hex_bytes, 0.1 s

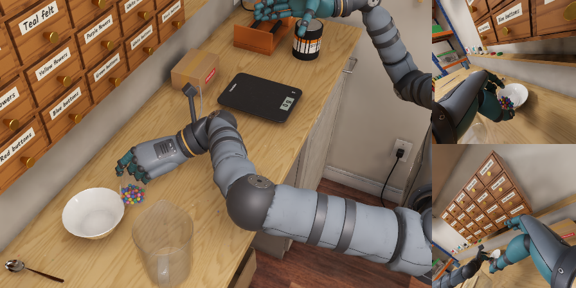R 134 511 902, -66 19 -73, -75 -14 64, 96, tips 15 -12 123, 21 106 124, 4 106 125, -13 107 122, -28 104 102. L -179 725 657, -48 85 20, 80 33 50, 38, tips 15 -10 125, 15 -82 126, 6 -45 63, -10 -42 56, -22 -42 51. Camera 883, -1 70 71, 100 1 0

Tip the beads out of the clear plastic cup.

8008008008008008000008008008008008008008008008008008008008008008007C970985C8267C2856C3B800800800800800800800800800800800800800800800
